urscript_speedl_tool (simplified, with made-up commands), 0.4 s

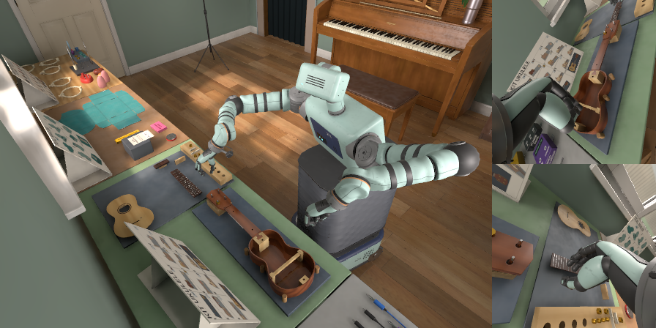R -221 886 965, -1 100 -1, -98 -1 -21, 21, tips 13 23 105, 20 56 105, 5 56 105. L 160 801 610, 0 100 0, 99 0 10, 0, tips 18 -37 68, 15 -41 105, 5 -37 62. Base. Camera 1003, -4 66 75, 100 7 0

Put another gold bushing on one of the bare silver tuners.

right: speedl(in_tool([-0.196, 0.033, 0.002, 0.00, 0.01, 0.69]), a=5)
right: rq_move(187)
right: set_thumb([0.000, 0.000, 0.000])
right: set_index([0.000, 0.000, 0.000])
right: set_middle([0.000, 0.000, 0.000])
left: speedl(in_tool([0.001, 0.000, -0.001, 0.00, 0.00, 0.00]), a=5)
left: rq_move(255)
left: set_thumb([0.000, 0.000, 0.000])
left: set_index([0.000, 0.000, 0.000])
left: set_middle([0.000, 0.000, 0.000])
set_base([0.000, 0.000, 0.000])
